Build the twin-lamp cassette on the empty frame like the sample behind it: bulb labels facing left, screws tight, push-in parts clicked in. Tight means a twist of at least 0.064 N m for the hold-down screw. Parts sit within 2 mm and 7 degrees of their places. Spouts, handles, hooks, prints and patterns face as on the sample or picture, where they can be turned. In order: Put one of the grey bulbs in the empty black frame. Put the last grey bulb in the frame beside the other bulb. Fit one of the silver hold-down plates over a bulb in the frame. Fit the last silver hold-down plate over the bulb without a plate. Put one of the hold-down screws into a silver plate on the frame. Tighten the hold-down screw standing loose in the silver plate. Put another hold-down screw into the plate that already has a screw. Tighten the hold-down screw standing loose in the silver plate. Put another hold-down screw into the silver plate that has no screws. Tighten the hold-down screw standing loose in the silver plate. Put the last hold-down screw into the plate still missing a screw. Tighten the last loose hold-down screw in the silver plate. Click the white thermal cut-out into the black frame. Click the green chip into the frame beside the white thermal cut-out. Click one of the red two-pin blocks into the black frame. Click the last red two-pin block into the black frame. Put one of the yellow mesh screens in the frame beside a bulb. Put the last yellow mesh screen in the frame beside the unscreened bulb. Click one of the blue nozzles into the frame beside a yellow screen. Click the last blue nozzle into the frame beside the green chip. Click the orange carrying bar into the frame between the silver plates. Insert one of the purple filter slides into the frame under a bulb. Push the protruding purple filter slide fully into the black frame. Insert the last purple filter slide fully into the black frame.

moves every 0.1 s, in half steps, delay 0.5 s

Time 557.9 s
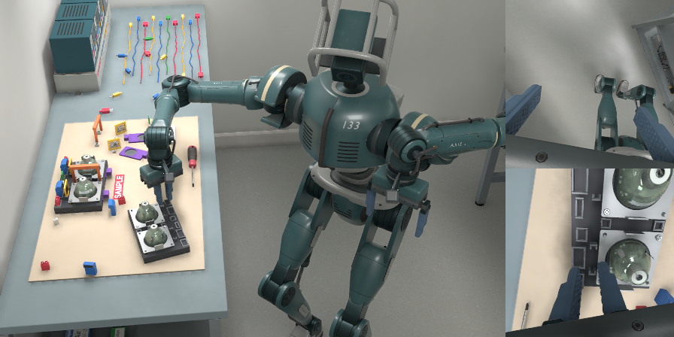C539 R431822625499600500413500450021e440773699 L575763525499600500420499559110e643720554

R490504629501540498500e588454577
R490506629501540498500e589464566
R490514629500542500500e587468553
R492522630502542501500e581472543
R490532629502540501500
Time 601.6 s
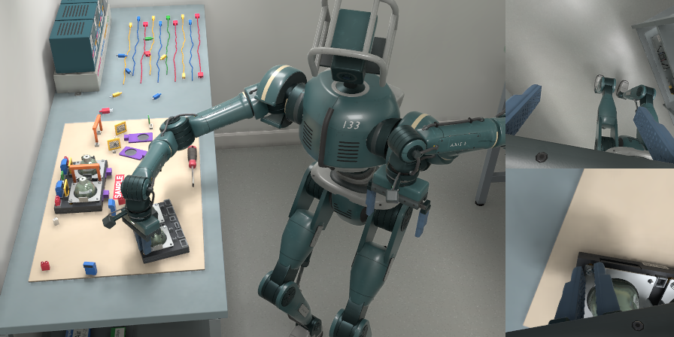C539 R421832575500600500432500573013e441785646 L575763525499600500420499559110e643720554

R500500500500538500500
R500500500500574500500
R500500500500592500500
R500500500500598500500
R500500500500598500500
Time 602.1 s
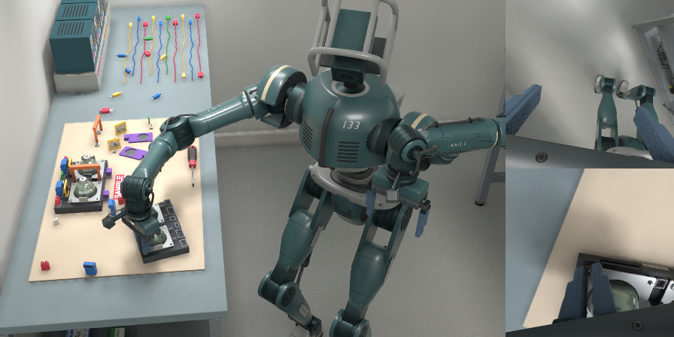C539 R421832574500600500433500574007e441785646 L575763525499600500420499559110e643720554

R500500500500596500500e505516498
R500500500500596500500
R501500498500598500500
R501500498500598500500
R500500500500480500500
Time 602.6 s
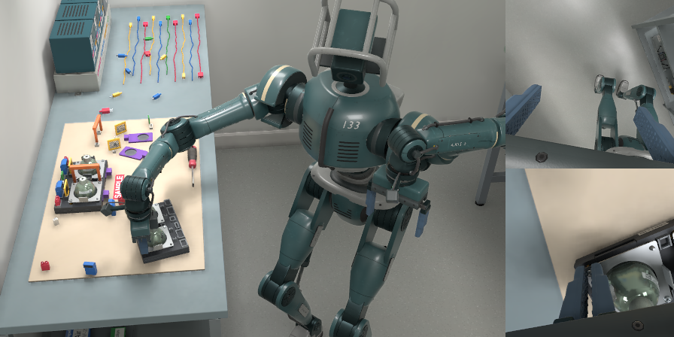C539 R421832575500600500503500600007e441787646 L575763525499600500420499559110e643720554

hold
hold
hold
hold
R500500500500516500500
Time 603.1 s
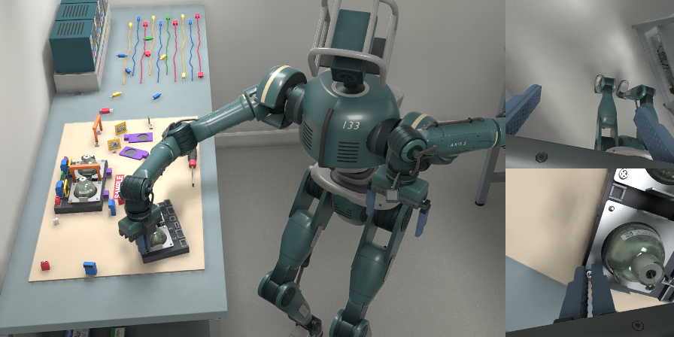C539 R421832575500600500558500581007e442789645 L575763525499600500420499560110e643720554

R500500500500528500500
R500500500500524500500
hold
hold
R500500500500502500510
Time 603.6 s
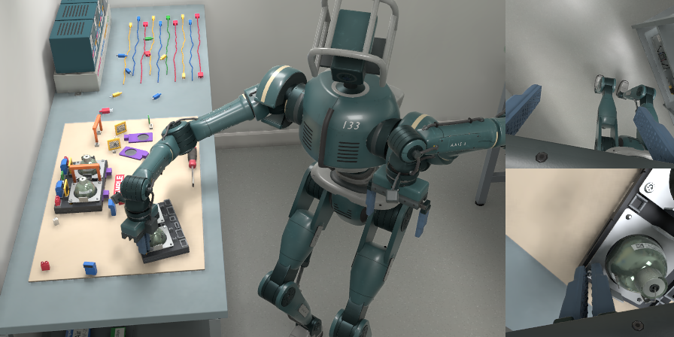C539 R421832575500600500547500588007e442789645 L575763525499600500420499559110e643720554

R500500500500500500506
R500502500500500500500
hold
hold
hold
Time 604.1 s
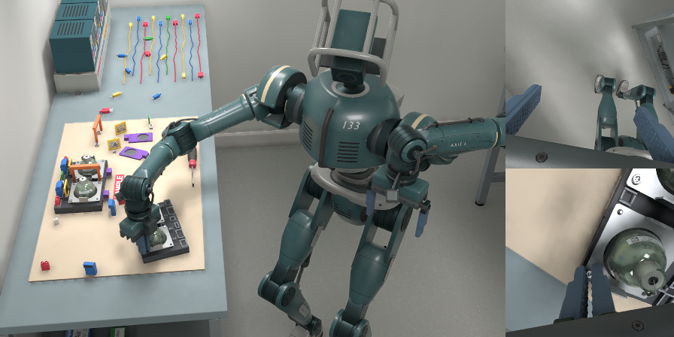C539 R421832575500600500556500583016e442789645 L575763525499600500420499559110e643720554

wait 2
R500490500
R500478500
R500456500
R500440500
R500430500e492460494
R500434500e490450497
R499448502e491454500
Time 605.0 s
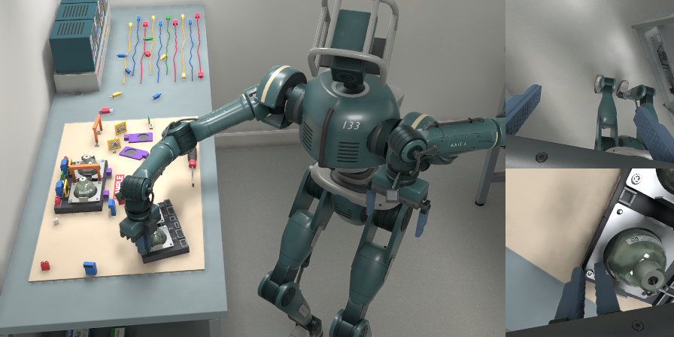C539 R421831575500600500556500583013e442788645 L575763525499600500420499559110e643720554

R500468500e496470500
R500486500
hold
hold
hold
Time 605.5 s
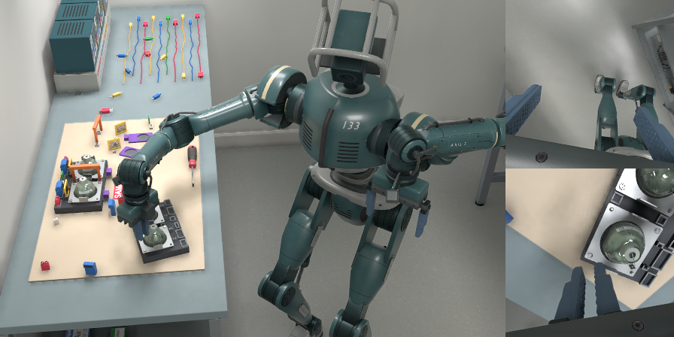C539 R421816575499600500556500583013e440779645 L575763525499600500420499559110e643720554

B501500504
B506498515
B512496532
B518494548
B523493561
B527493569
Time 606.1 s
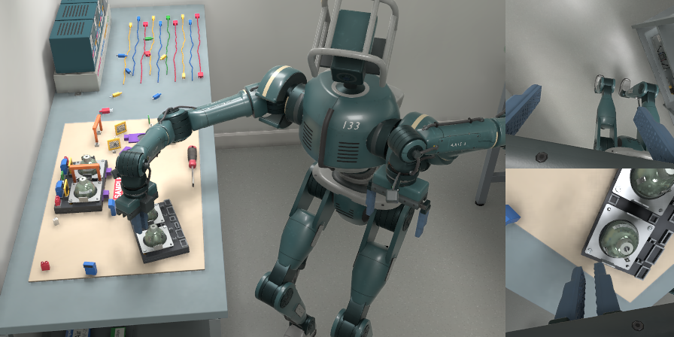C539 R421813574500600500556500583013e440777644 L575763525499600500419499559110e643720554

B528493573
B527493572
B524493565
B520494555
B515495541
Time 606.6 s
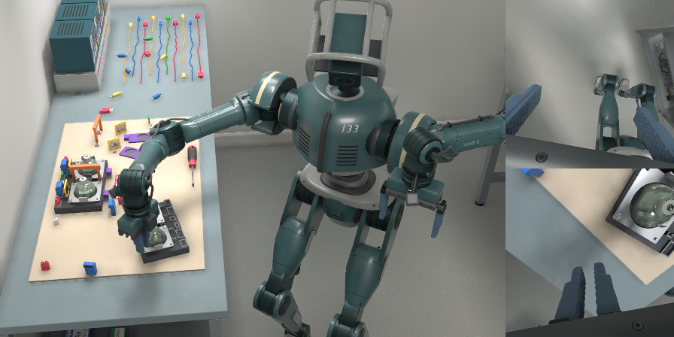C539 R427813549500600500543500590013e434777616 L586763523499600500412499547110e650720563

B509497525
hold
hold
hold
hold
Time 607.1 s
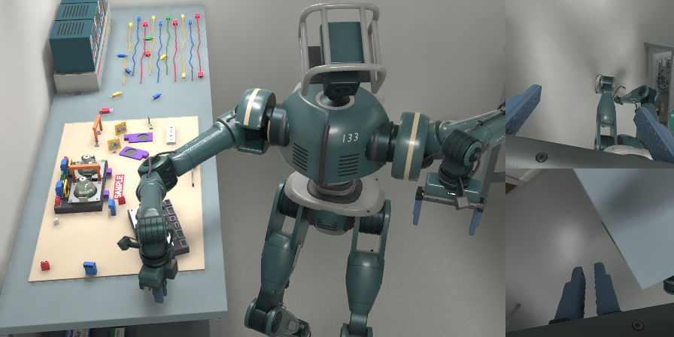C539 R444813509500600500520500598013e435777580 L605763522499600500403499524110e657720575

hold
hold
R494500508500498500500
R483500518500496500500e481492519
R468500535500494500500e466488538
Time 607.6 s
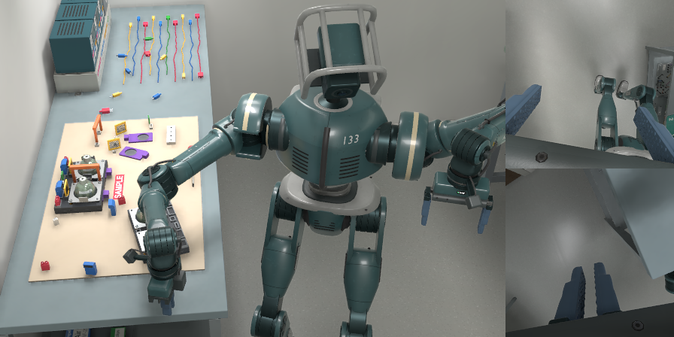C539 R446813506500600500518500598013e435777578 L606763522499600500403499522110e657720576

R452500552500490500509
R434500569500486500500
R422502583500482500500
R414500593500482500500
R413500594501482498500
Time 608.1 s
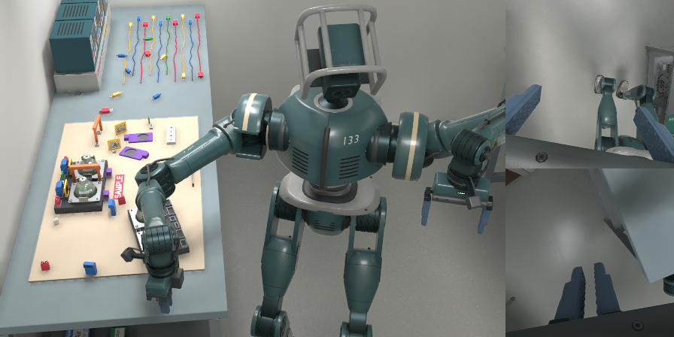C539 R443813510500600500516500599013e431776582 L606763522499600500403499522110e657720576

R413500594501480498500
R412502596503480499500
R413502594502482501500
R414500593500482500500
R413500594500480500500
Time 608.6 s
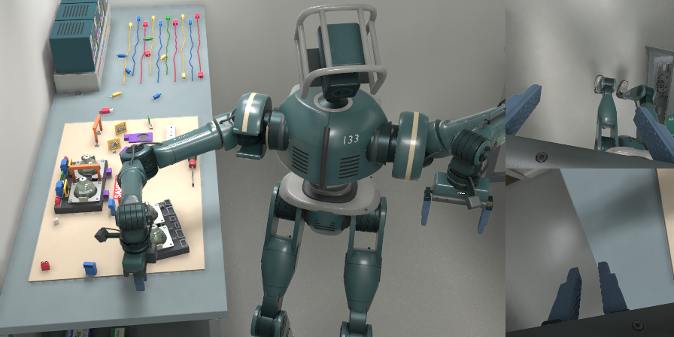C539 R421813534500600499499501600022e419775604 L606763522499600500403499522110e657720576

R413500594500480500500
R412500596500482500500
R413500594500482500500
R412504593500480500500
R413510594500480500500
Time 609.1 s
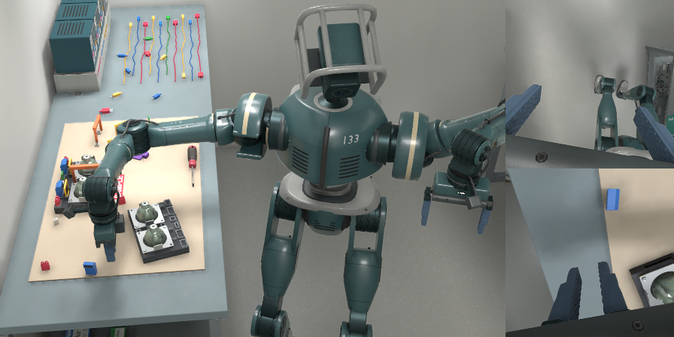C539 R401813556500600500483500599022e414772628 L606763522499600500403499522110e657720576

R412522596502480501500
R413534594502480501500
R415550591500482500500
R419560588500482500500
R429558578499484502500
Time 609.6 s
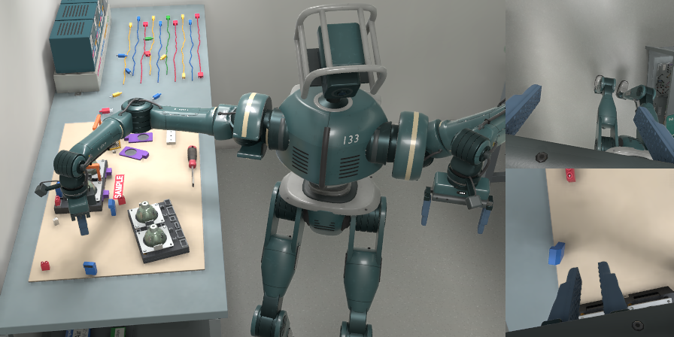C539 R376814583500600500465500594022e415766646 L606763522499600500403499522110e657720576

R442548562501486503500
R460534542501490503500
R475522525
R489510512500498500500
hold
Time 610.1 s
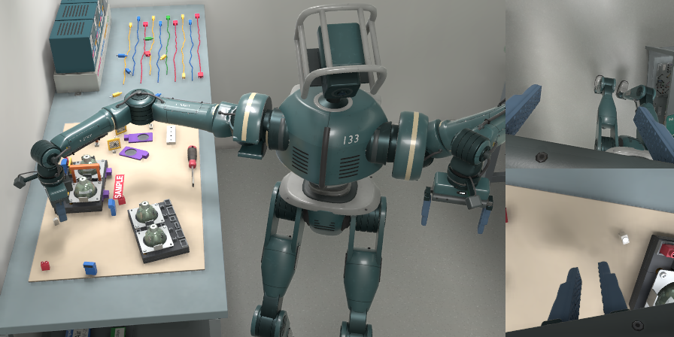C539 R358826604500600500452500588022e416765650 L606763522499600500403499522110e657720576

hold
hold
R500500500
hold
R502500501
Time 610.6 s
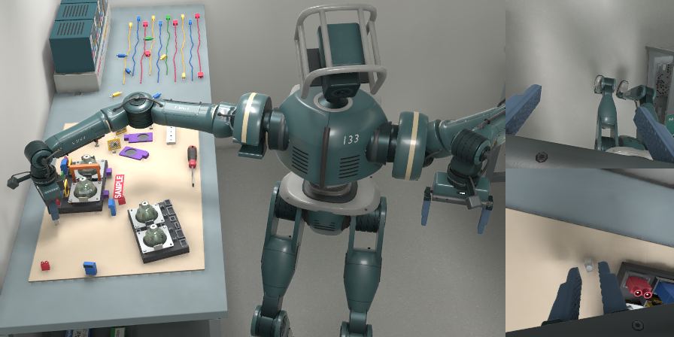C539 R352831610500600500448500585022e415766648 L606763522499600500403499522110e657720576

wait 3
R500504500500496500500
R500508500500492500500
R500518500500490500500
R500526500500492500500
R500526500
R500520500
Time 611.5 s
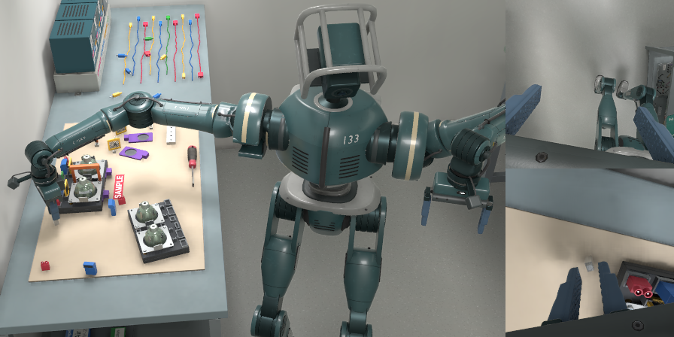C539 R352831610500600500448500585022e416766648 L606763522499600500403499522110e657720576

R500510500
R500504500
hold
R500500500500500500478
hold
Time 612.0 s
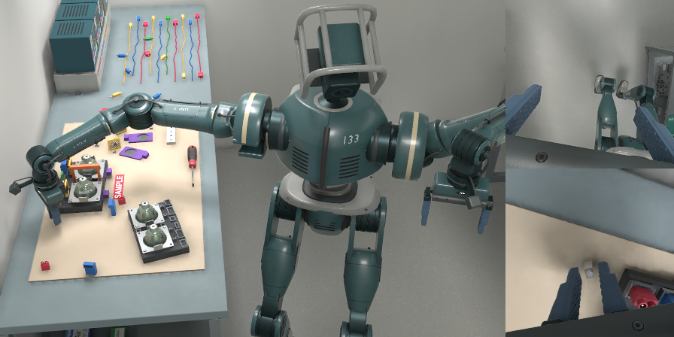C539 R352836610500600500443500582022e415767647 L606763522499600500403499522110e657720576

hold
hold
hold
hold
hold
hold
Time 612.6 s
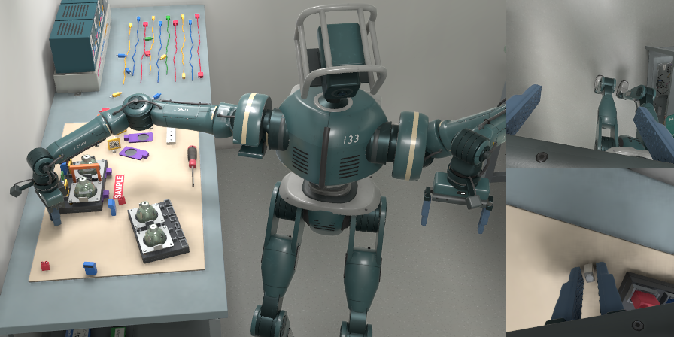C539 R352837610500600500443500582009e415767647 L606763522499600500403499522110e657720576

R500486500
R500468500
R500442500
R500420500
R500408500
R500410500e499502502
R500432500
R500454500
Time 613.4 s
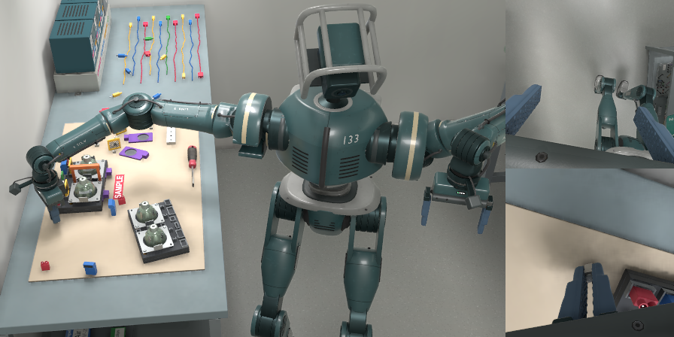C539 R352833610500600500443500582008e416766648 L606763522499600500403499522110e657720576

R500478500
hold
hold
R500502500
B499500499
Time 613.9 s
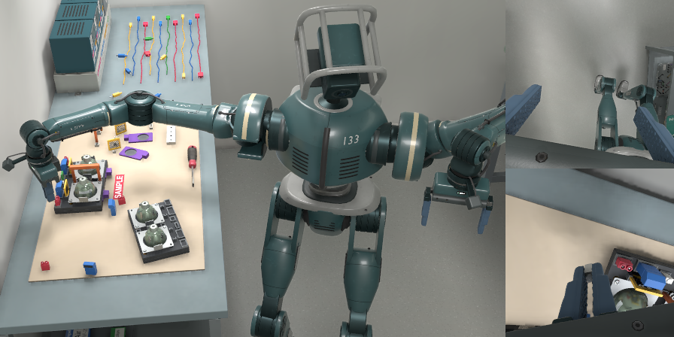C539 R352812610499600500443500582008e416765649 L606763522499600500403499522110e657720576

B496503490
B491508473
B485514455
B480518441
B478520436
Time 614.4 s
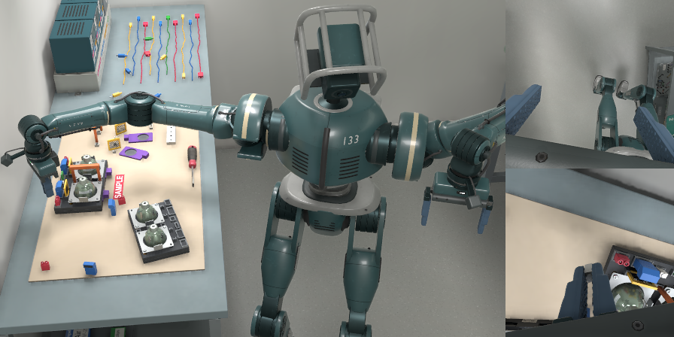C539 R352811611499600500443499582008e416765649 L606763522499600500403499523110e657720576

B479519438
B483516448
B488511464
B495505483
hold
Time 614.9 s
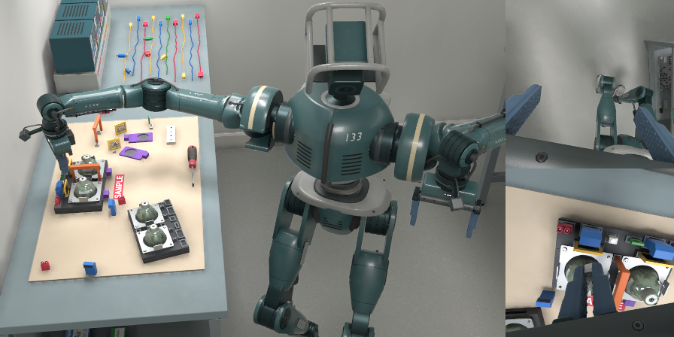C539 R360811648499600500457500590008e429765676 L597763521499600500407499538110e656720566

hold
hold
hold
hold
hold
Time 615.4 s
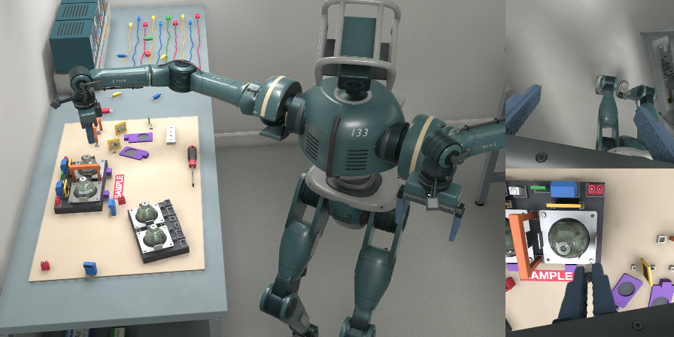C539 R369811674499600500467500595008e441765693 L591763520499600500412499548110e654720558

R506500492500494500500
R518500483500488500500
R536500467500476500500
R554498450500464500500
R573498432500452500500
R586500419500444500500
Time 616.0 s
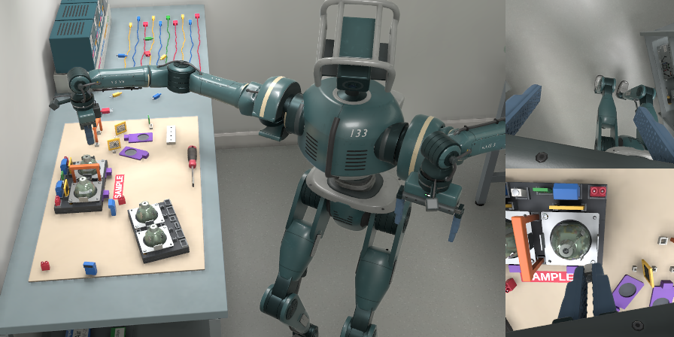C539 R369811673499600500467500594008e441765693 L591763520499600500412499548110e654720558

R595500412498438499500
R596500409499436497500
R596498409499436497500
R597500407498436499500e489514487
R596502409500436500500
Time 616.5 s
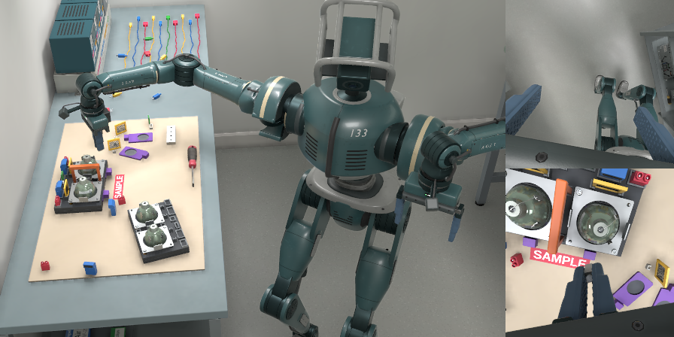C539 R384811658498600501436498577008e446761701 L591763520499600500412499548110e654720558

R596506406500436500500
R595518408501436498500
R594532409499438497500
R585548418498444499500
R573560430498452499500
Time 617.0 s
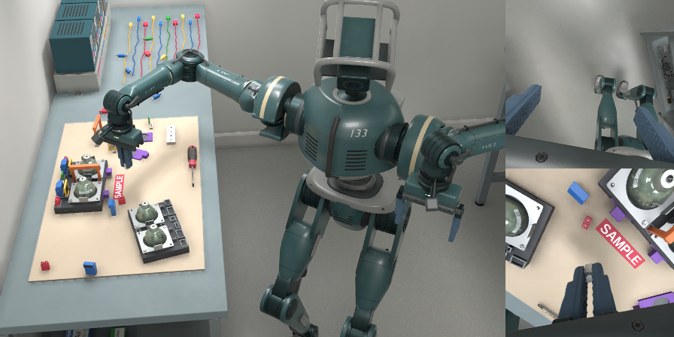C539 R410811635499600500405499530008e446762700 L591763520499600500412499548110e654720558

R552560449500464500500
R537554465500474500500
R518538483
R508524493500496500500
R501510498
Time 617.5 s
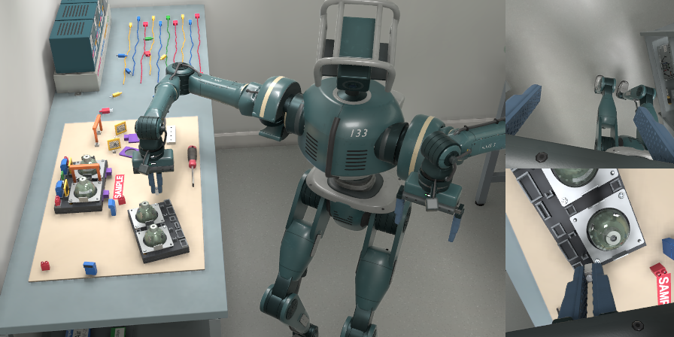C539 R430819615499600500402499482008e438768687 L591763520499600500412499548110e654720558

hold
hold
hold
hold
R498500499
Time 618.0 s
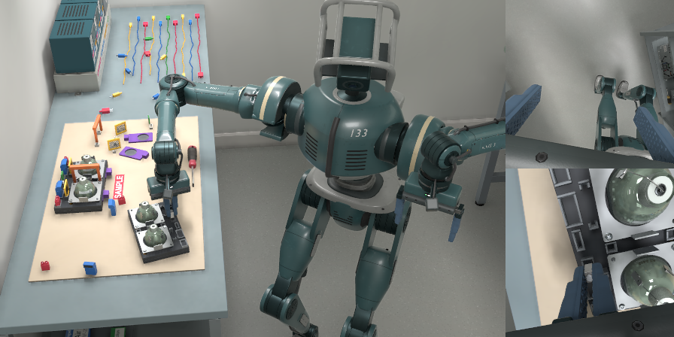C539 R437829608499600500406500467008e436772683 L591763520499600500412499548110e654720558

hold
R498498499
hold
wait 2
R502504501
R504508502
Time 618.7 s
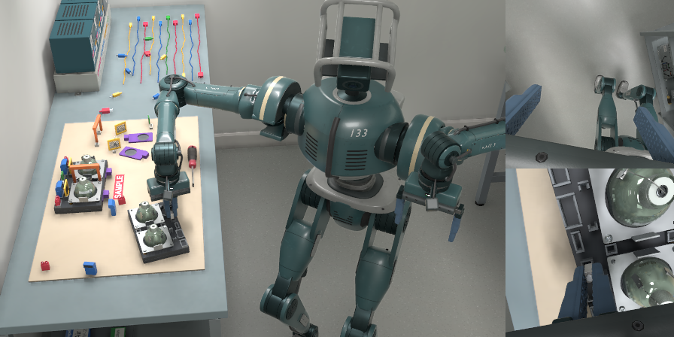C539 R437829608499600500406500467008e436772683 L591763520499600500412499548110e654720558

R504510502
R502510501
R500512500
R500512500
R500512500
R500516500
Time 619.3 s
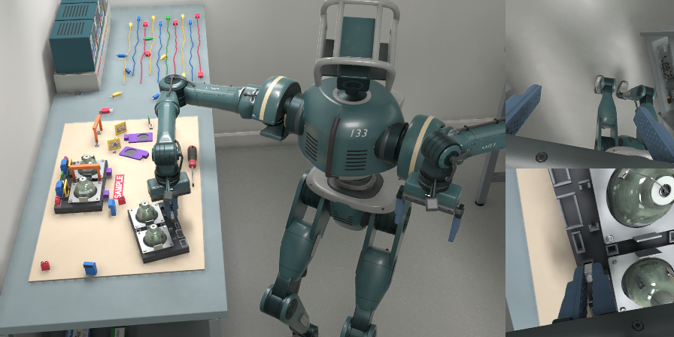C539 R437831608499600500406500467008e436772683 L591763520499600500412499548110e654720558

R500520500
hold
hold
R500514500
R500508500
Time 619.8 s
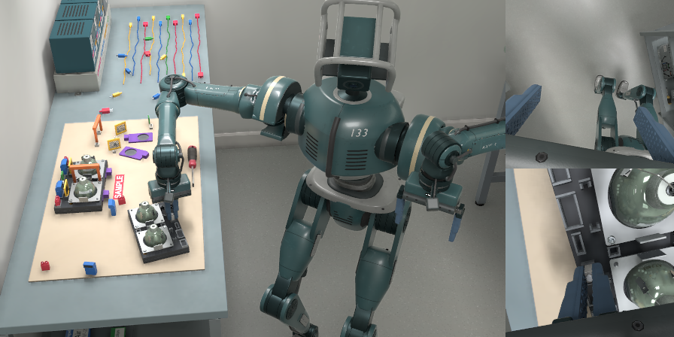C539 R437832608499600500406499467008e436772683 L591763520499600500412499548110e654720558

R500502500
R500498500
R500496500
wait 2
R500496500500500500510
R500498500500500500507
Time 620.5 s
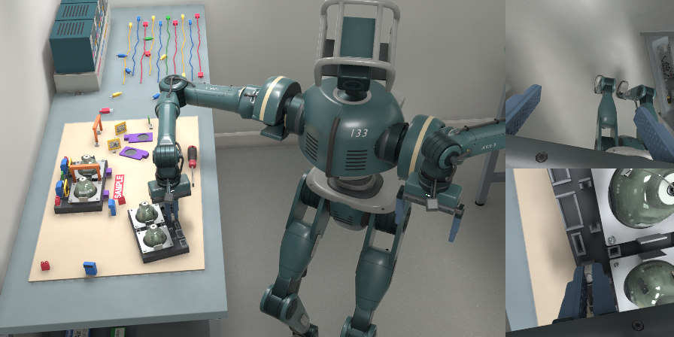C539 R437832608500600500406500467008e436772683 L591763520499600500412499548110e654720558

hold
hold
hold
R500500500
hold
hold
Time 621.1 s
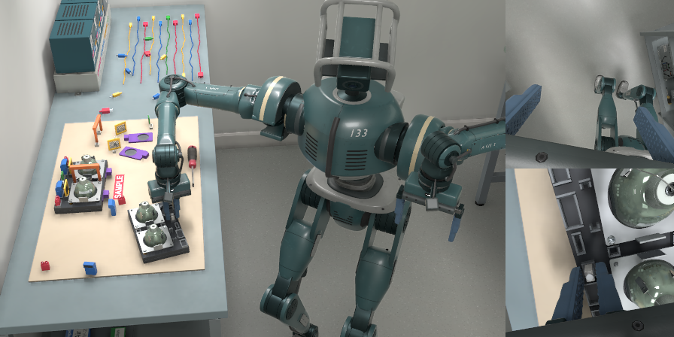C539 R437831608500600500406500467015e436772683 L591763520499600500412499548110e654720558

R500486500
R499472502
R498456508500506500500
R496450520500514500500
R489464542500528500500
R482484563500542500500
R476498587500560500500
R473500606500574500500e560452591
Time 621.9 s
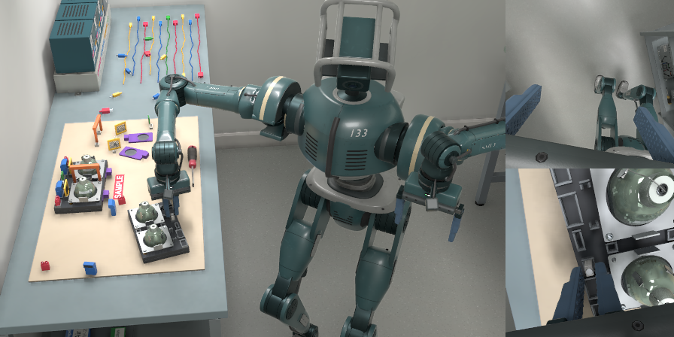C539 R437826609500600500405500468015e437771683 L591763520499600500412499548110e654720558

R471500618500582500500
R468500624500586500500
R467502625501586498500
R466500623500586500500
R467500621502584501500e576470549
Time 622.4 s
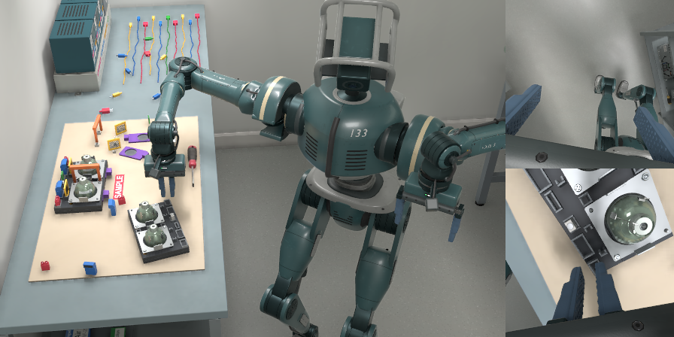C539 R432821630499600500402499518015e446761700 L591763520499600500412499548110e654720558

R469500622502584501500e570478539
R469500622500584500500e561482530
R468500624500584500500e553484524
R468500624500586500500e543486516
R467502621502584501500e533488511
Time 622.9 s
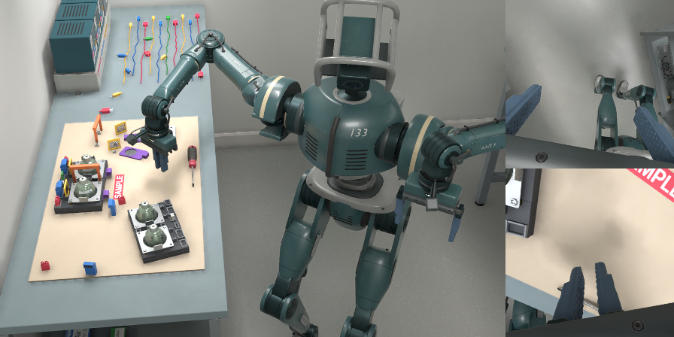C539 R424822659500600500437499577015e467750718 L591763520499600500412499548110e654720558

R467502621502584501500e521494507
R468504624500586500500e511502506
R469510622500586500500e503506504
R468516624502584501500e491510500
R468522619502582501500e483518498
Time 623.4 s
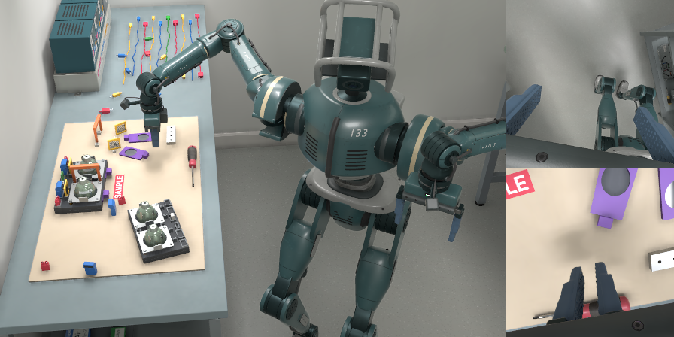C539 R415822693500600500516500599015e480746724 L591763520499600500412499548110e654720558

R469526613500580500500e473524495
R473524597500568500500e468524492
R478522579502554501500e472524492
R485514553502538501500e480520494
R490508531502524501500
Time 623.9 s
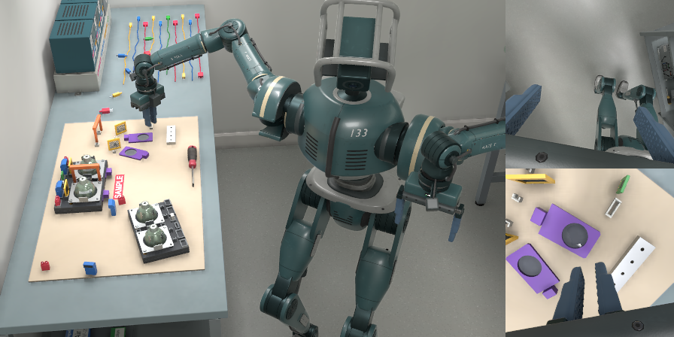C539 R408825725500600500580500560015e480749724 L591763520499600500412499548110e654720558

R495504513
hold
R500500500500500500500
hold
hold
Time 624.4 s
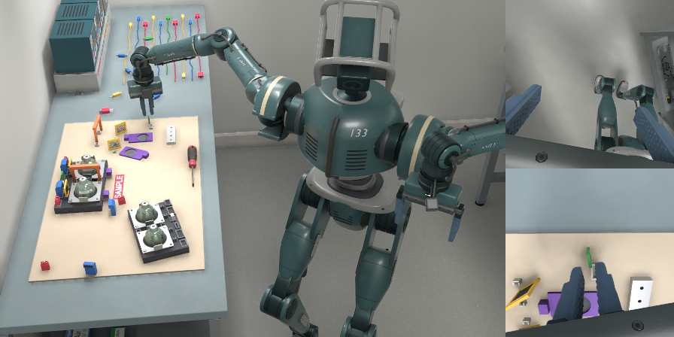C539 R404829741500600500597500526015e474754723 L591763520499600500412499548110e654720558

R500506500
R500512500500498500500
R500522500
R501526498
R501524498
R500516500
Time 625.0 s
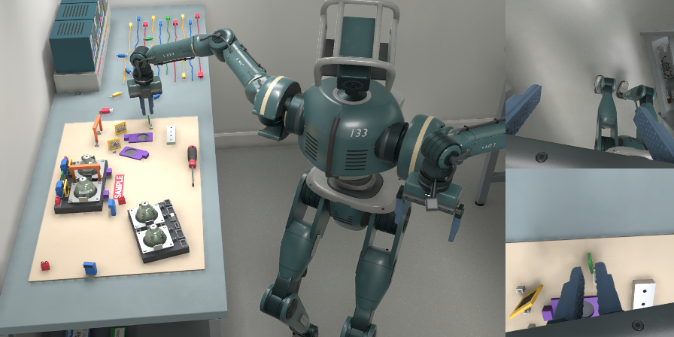C539 R404830741500600500597500526015e473755723 L591763520499600500412499548110e654720558

hold
R500502500
hold
R500500500500500500485
hold
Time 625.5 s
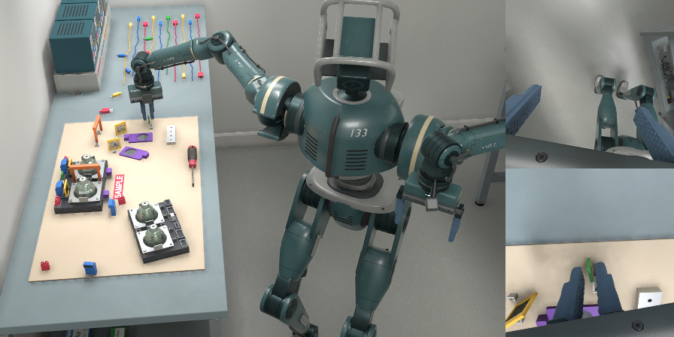C539 R404835741500600500596500526015e472757723 L591763520499600500412499548110e654720558

hold
hold
hold
hold
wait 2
R500486500
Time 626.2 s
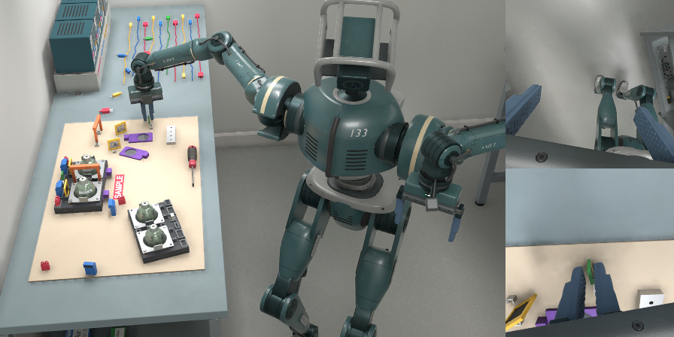C539 R404835741500600500596500526004e472757723 L591763520499600500412499548110e654720558

R502466496500498500500
R507438483500488500500
R511422463500476500500e527460505
R518430437500460500500
R524452413500444500500
R529476391498428499500
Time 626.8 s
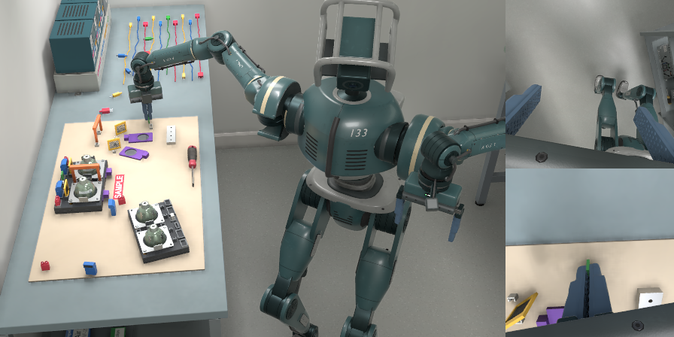C539 R404831740500600500596500528002e473755723 L591763520499600500412499548110e654720558

R534492377498418499500e522486505
R535500371498414499500e513498505
R535500371498414499500
R535500367498414499500
R535500367500414500500
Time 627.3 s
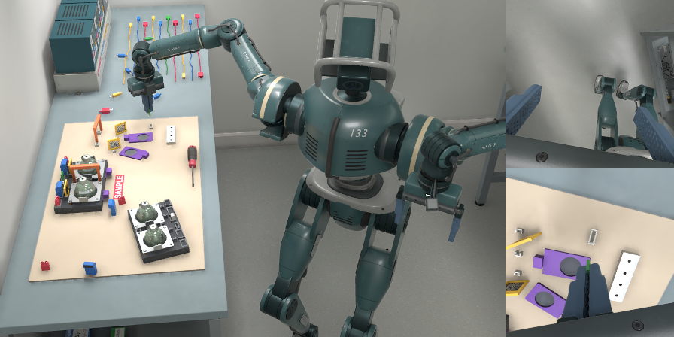C539 R408818723499600501578500563002e481745724 L591763520499600500412499548110e654720558

R534500368500414500500e469510490
R536500369498416499500e459516487
R536500369498416499500e447520481
R535500371498416499500e435524472
R535500367498414499500
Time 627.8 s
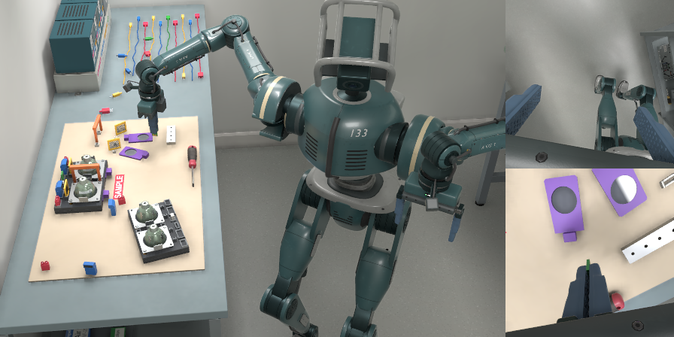C539 R417818689499600501512499599002e481744723 L591763520499600500412499548110e654720558

R536500369500416500500
R536500369500414500500
R536500369498414499500
R536502369498414499500
R536504369500416500500
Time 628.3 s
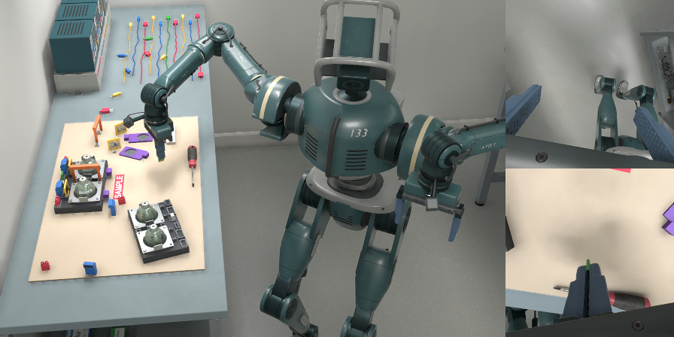C539 R426817655500600500439500580002e466749717 L591763520499600500412499548110e654720558

R535508376500420500500
R531514387500428500500
R525524411500442500500
R519530435500458500500
R511532463498474499500
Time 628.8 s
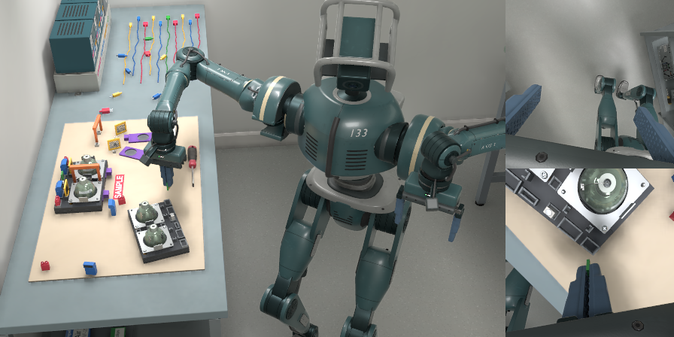C539 R435818622500600500401500515002e443763696 L591763520499600500412499548110e654720558

R504528484
R500520496
R501512498500500500500
hold
hold
